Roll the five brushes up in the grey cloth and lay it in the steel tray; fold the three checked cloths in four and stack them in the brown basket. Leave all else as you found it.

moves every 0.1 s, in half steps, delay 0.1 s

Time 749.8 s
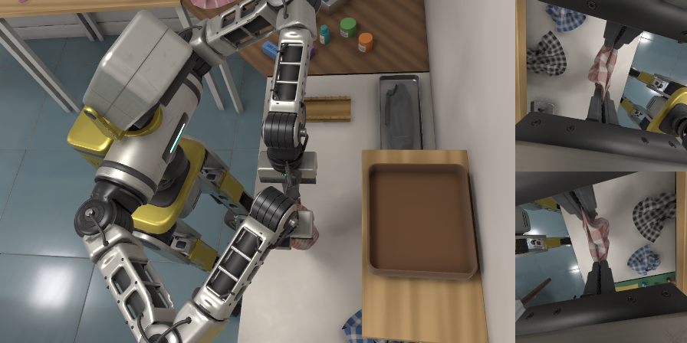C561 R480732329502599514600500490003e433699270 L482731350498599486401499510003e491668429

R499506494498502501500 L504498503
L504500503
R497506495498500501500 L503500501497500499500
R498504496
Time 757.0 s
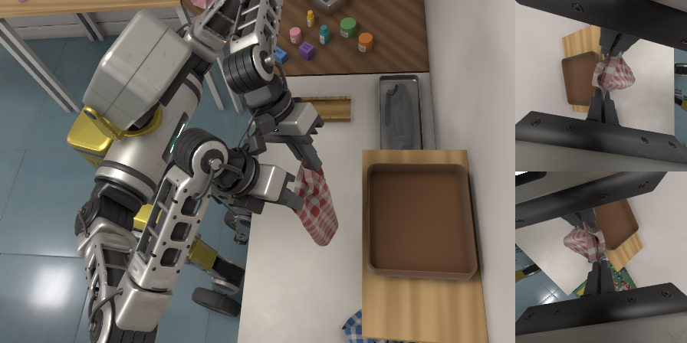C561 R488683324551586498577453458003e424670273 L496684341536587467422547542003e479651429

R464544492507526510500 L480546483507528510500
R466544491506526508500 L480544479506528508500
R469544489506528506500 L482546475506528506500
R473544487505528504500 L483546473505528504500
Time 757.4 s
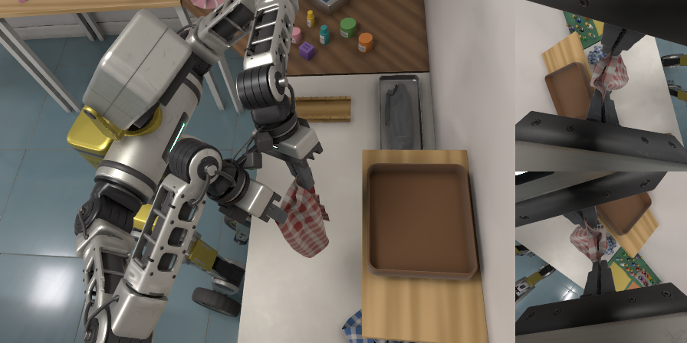C561 R480693323545589493570460441003e421673270 L492694337523591466430539559003e484657427

R476544485504528503500 L486544469504528503500e512522476
R477542483504528503500 L487544466503528501500e509522475
R477542483504528500500 L485544467503528501500e510526472
R477544483504528500500 L485544467503528501500e511528469
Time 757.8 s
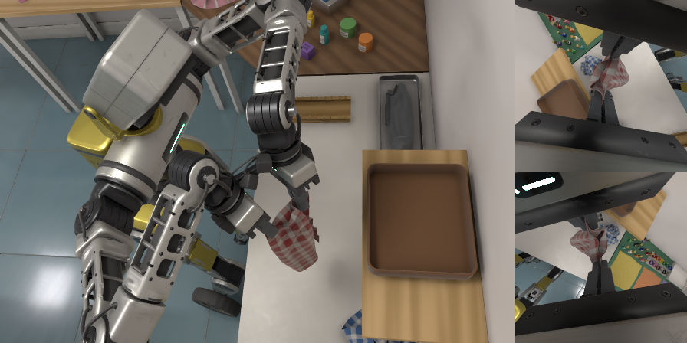C561 R474703319540590486554464424003e417677267 L488705330512593465445536576003e488664419

R478544484503528501500 L487544466502528499500e508528469
R478542484503526501500 L487544466502528499500
R477542483503528501500 L485546467503528501500
R477542483503528501500 L485544467503528501500
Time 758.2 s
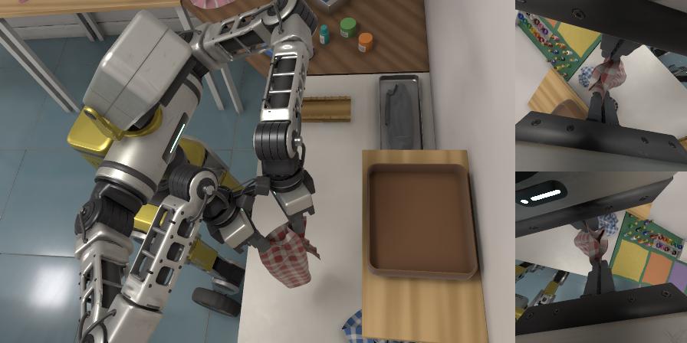C561 R469713315537591480537466414003e415680264 L485715323504594465462534586003e489671412

R478544484503528501500e488510490 L487544466502528499500
R476544485503528501500e488510490 L488544468502528499500
R479540486503526501500e491512491 L487542471502526499500
R481540485503524501500 L488542473502524499500
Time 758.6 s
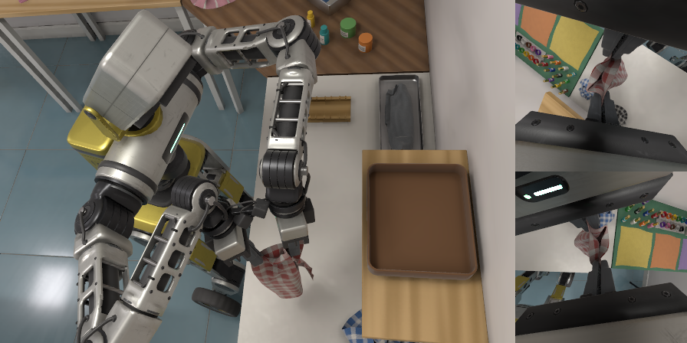C561 R464723312532591474518468407003e413683263 L482724315497594467482532593003e490678404

R485538488503520501500 L490540476502520499500
R488538490502516499500 L493538479502516499500
R492534493500514500500 L495534482500514500500
R494532494500512500500 L494532485500512500500
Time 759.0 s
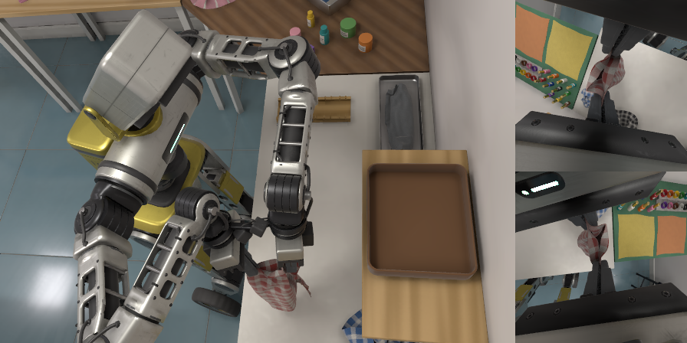C561 R461730309528592472506469405003e412686261 L480732311493595469494531595003e489683400

R496532493500510500500 L495532487500512500500e496516484
R496534493500510500500 L498532488500510500500e496514488
R497532495500510500500 L496532488500510500500
R497528495500510500500 L496528488500510500500
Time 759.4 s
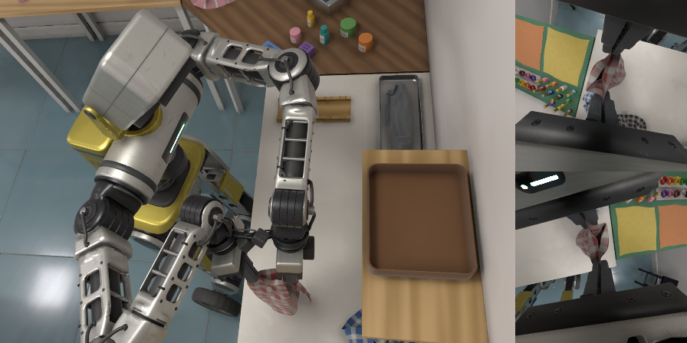C561 R460737308526592470498469405003e412689261 L479739308491595470502531595003e488687396

R497524495500508500500 L497524490500508500500
R498520496500506500500 L498520492500506500500
R499514498500504500500 L499514494
R499510498 L498510496500502500500
